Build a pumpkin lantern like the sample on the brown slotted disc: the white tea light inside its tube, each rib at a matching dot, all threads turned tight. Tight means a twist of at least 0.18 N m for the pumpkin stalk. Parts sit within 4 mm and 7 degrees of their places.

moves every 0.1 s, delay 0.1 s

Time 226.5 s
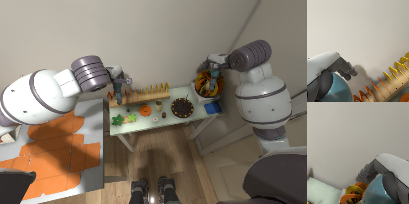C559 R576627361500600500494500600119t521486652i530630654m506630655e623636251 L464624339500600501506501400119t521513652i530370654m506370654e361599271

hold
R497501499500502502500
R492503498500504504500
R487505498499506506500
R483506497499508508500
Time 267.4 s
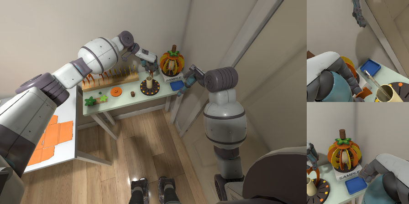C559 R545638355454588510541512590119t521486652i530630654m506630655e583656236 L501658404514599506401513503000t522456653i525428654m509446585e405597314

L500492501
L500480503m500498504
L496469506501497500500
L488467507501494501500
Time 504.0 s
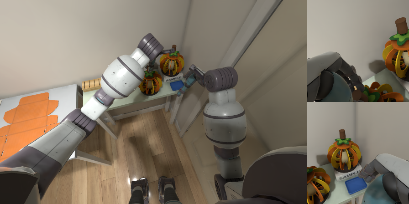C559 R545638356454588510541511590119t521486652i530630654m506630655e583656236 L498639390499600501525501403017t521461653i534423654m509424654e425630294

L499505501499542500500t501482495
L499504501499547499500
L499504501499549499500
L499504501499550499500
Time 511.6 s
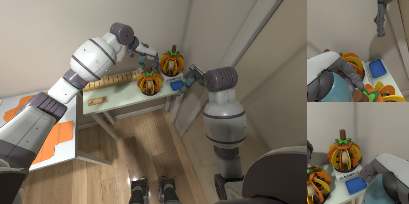C559 R546638356454588510541512590119t521486652i530630654m506630655e583656236 L498639391499600500413499451030t521467653i534417654m509416654e400610302

L501500500501451500500
L501500500502450500500
L501501499501449501500
L501500499501448501500
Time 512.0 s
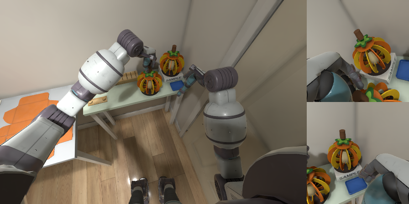C559 R546638356454588510541512590119t521486652i530630654m506630655e583656236 L498639390500600500466500406031t521468653i534417654m509416655e405621294

L501499500501451502500t500497500i499503500m500504500
L501501500501459502500t500495500i499505500m500506500
L501501500500472502500
L500501499500486502500t500496500i500505500m500506500
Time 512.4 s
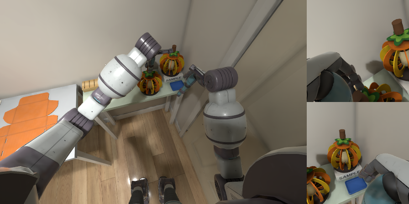C559 R545638356454588510541512590119t521486652i530630654m506630655e582656236 L498639390501600501529500404024t521465653i533420655m509420655e422629294

Lt500496500i500505500m500502500
Lt500501500i501500500
Lt500495499i500502499m500504498
L500502500500502500500t501488497i499505498m499507497
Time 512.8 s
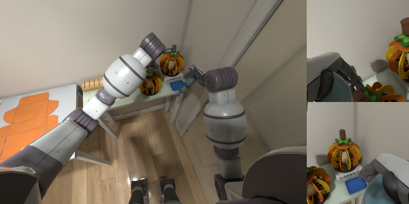C559 R546638356454588510541512590119t521486652i530630654m506630655e583656236 L498639390499600501535501406021t521464653i534422655m509422655e426629295

L500504500500505500500i499506498
L500505500500511500500t501487496i499507498m499507497
L499505500499517500500t501486496i499507498m500507497
L499505500499523500500t501484495i498508498m500508497
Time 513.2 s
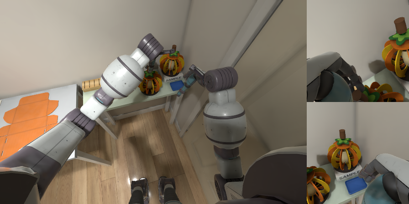C559 R545638356454588510541512590119t521486652i530630654m506630655e583656236 L498639390499600501525501403017t522461653i534424654m508424654e424629294

L499504500500528500500t501483495i498509497e469492496
L499504500500531499500m500508497e467489497
L499504500499532499500
L499504500499532499500
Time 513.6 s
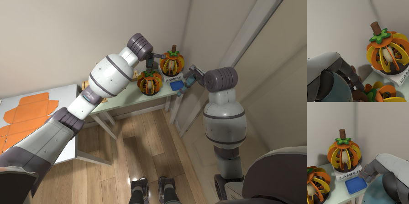C559 R546638356454588510541512590119t521486652i530630654m506630655e583656236 L498640390499600501479501402017t522461653i534424654m509424654e410624294

L499504500499531499500
L499504500499531499500
L499504500499532499500
L499504500499532499500
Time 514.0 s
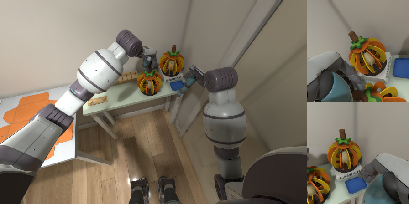C559 R545638356454588510541512590119t521486652i530630654m506630655e583656236 L498640390499600501444500417017t522461653i534424654m509424654e403620294

L499504501499531499500
L500504500499531500500
L500504500499532500500
L500504501499532499500
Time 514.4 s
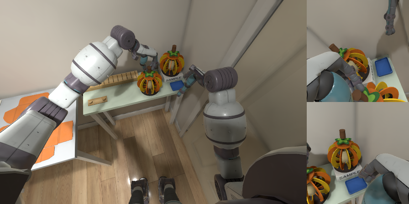C559 R546638356454588510541512590119t521486652i530630654m506630655e583656236 L498640391499600502413500450017t522461653i534424654m509424654e400613299

L500504501499532499500
L499504500499529500500
L500504500499524500500
L500503500499518500500t500491498i499505499m500504499
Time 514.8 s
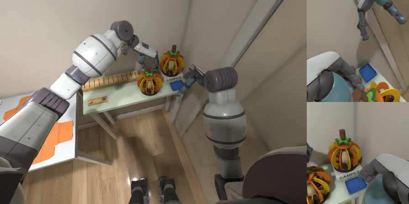C559 R545638356454588510541512590119t521486652i530630654m506630655e583656236 L498640391500600502400500491017t522461653i534424654m509424654e402608305

L500503500499512500500t500499500i500501500m500501500
L500503500499506500500t500501500i500499500m500499500
hold
L500502500500501501500t500500499i500499500m500499500
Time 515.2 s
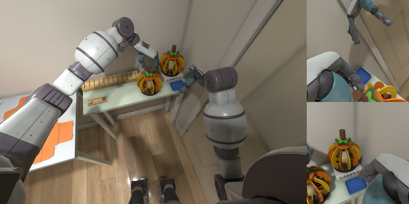C559 R545638356454588510541512590119t521486652i530630654m506630655e583656236 L498640391500600501400500505020t522463653i534422654m509423654e405606308

Lt500501500i500499500m500499500
Lt500504500i500496500m500496500
Li500496500m500495500
Lt500502500
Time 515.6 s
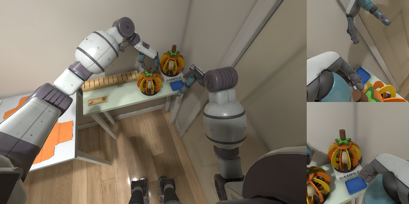C559 R545638356454588510541511590119t521486652i530630654m506630655e583656236 L498640391499600501400499506025t522466653i534420654m509421654e406605308

L500501500500498500500m500497500
L499499499499486499500t499500500i500499500
L499497499499471499500t499501500
L499497498500460500500i500499500
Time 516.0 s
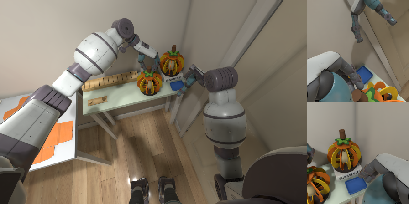C559 R545638356454588510541512590119t521486652i530630654m506630655e583656235 L497640390500600500400500492029t522467653i534417654m509417654e404606307

L500498498501455500500
L500500499501454500500
L501501500501453500500
L502500500501452500500
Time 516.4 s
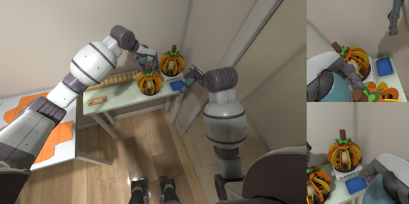C559 R546638356454588510541512590119t521486652i530630654m506630655e583656236 L497639390499600500424499435030t521468653i534417654m509417654e399613299

L502500499501450500500
L501500500501449501500
L501500500501448501500
L502499500501452501500t500498500i500503500m500503500
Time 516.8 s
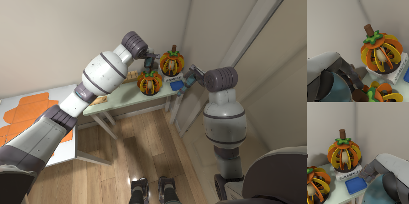C559 R546638356454588510541512590119t521486652i530630654m506630655e583656236 L497639390501600500486500401030t521468653i534417654m509417654e407622294

L502500500500460502500t500496500i500504500m500504500
L501500500500473502500i500504500m500504500
L500500499500487502500t500497500i500504500m500504500
L500500499t500497500i500504500m500504500
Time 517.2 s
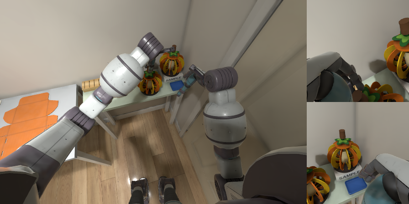C559 R545638356454588510541512590119t521486652i530630654m506630655e582656236 L497639390501600500535500406023t521464653i534421654m509420654e423628295

Li500505500m500504500
Lt500497500i499500500m501500500
L500502500500502500500t500495499i499503499m500502499
L500504500500506500500t501488497i498506498m500505498
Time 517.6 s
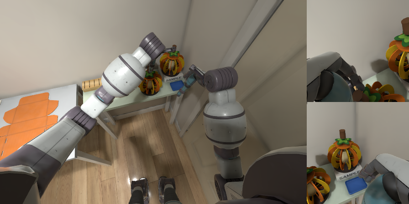C559 R545638356454588510541512590119t521486652i530630654m506630655e583656236 L498639390500600500536500407020t522463653i534422655m509422655e424628296

L499505500500512500500t501486496i499509497m499507497
L499505500500518500500t501485495m499507497e478495497
L499505500500524500500t501484495i499509497
L499504500499528500500
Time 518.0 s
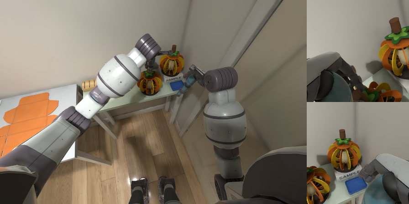C559 R545638356454588510541512590119t521486652i530630654m506630655e583656236 L498640390499600501517501401017t522461652i534423654m508424653e419627295

L499504500499530499500
L499504500500531499500
L499504500500532499500
L499504500499532499500
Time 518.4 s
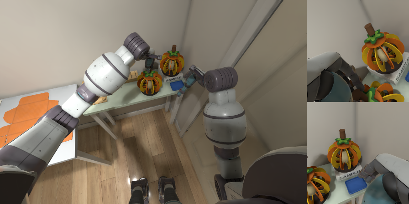C559 R545638356454588510541512590119t521486652i530630654m506630655e583656236 L498640390499600501474501403016t522461652i534423654m508424653e408623294

L499504501499532499500
L499504501499532499500
L499503500499532499500
L500503500499531499500
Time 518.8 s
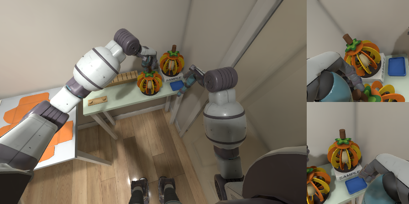C559 R545638356454588510541512590119t521486652i530630654m506630655e583656236 L497640390499600501434500425016t522461652i534423654m508424653e400616296

L500504501499531499500
L500503500499532499500
L500503500499532499500
L500503500499532499500t499486496
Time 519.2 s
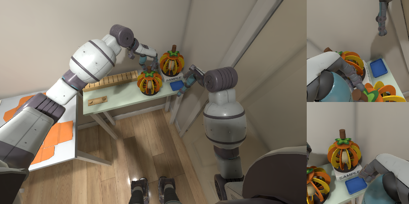C559 R545638356454588510541512590119t521486652i530630654m506630655e583656236 L497640390500600501408500461016t522461652i534423654m508424653e398610301

L500503500499529500500
L500503500500524500500
L500503500500518500500t499493498i499505499m500503499
L500502500499511500500t500499500i500500501m500499500
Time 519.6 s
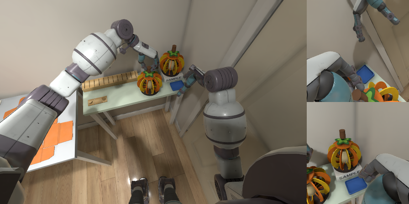C559 R545638356454588510541512590119t521486652i530630654m506630655e583656236 L497640391500600502400500497016t523461652i534423654m508424653e402606306

L500502500499506500500t500501500i500499500
Lm500499500
Lt500501500i500500499m500499500
Lt500501500i500499500m500499500
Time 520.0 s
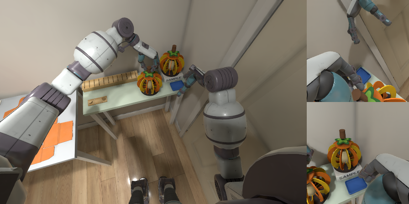C559 R545638356454588510541512590119t521486652i530630654m506630655e583656236 L497640390500600501400500505020t523463652i534421654m508422653e404605308

Lt500503500i500497500m500497500
Li500497500m500497500
Lt500501500
Lt499501500i500498500m500498500
Lm501498501
L500499499500489500500t499502501m501498501
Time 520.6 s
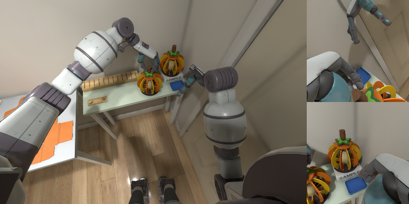C559 R545638356454588510541512590119t521486652i530630654m506630655e583656236 L497640390500600501400500505026t523465652i534418654m508419653e404605308

L501497499500474501500m501498501
L501497499500462501500e486517478
L500497499500455500500e493527473
L500500499501451500500
